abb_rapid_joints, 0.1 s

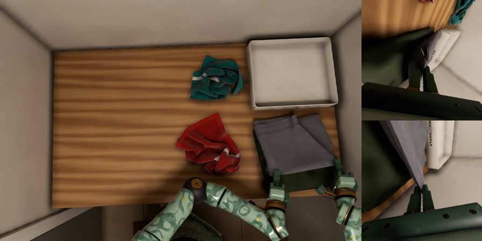R joints 82 43 -75 85 -143 43 -82, 746 -209 930, 77 30 -56, 43 40 81, 6. L joints 70 -4 -77 91 50 -138 64, 588 -41 922, 81 22 -54, 42 42 80, 8. Torso joints 260. Base. Camera 440 291 2025, 12 8 -99, 53 -85 0
T_ROB_R: MoveAbsJ [81.7,43.4,-75.3,85.3,-142.5,43.5,-81.6], vmax, fine, tool0;
T_ROB_R: g_MoveTo 6.1;
T_ROB_L: MoveAbsJ [70.3,-3.6,-76.5,91.3,50.1,-137.6,63.7], vmax, fine, tool0;
T_ROB_L: g_MoveTo 8.1;
Set_torso [260.2];
Set_base [0.0,0.0,0.0];

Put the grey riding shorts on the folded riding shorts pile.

T_ROB_R: MoveAbsJ [80.1,45.9,-75.5,87.3,-141.8,42.6,-82.3], vmax, fine, tool0;
T_ROB_R: g_MoveTo 4.9;
T_ROB_L: MoveAbsJ [68.4,-4.8,-77.5,91.1,48.8,-137.3,65.0], vmax, fine, tool0;
T_ROB_L: g_MoveTo 5.7;
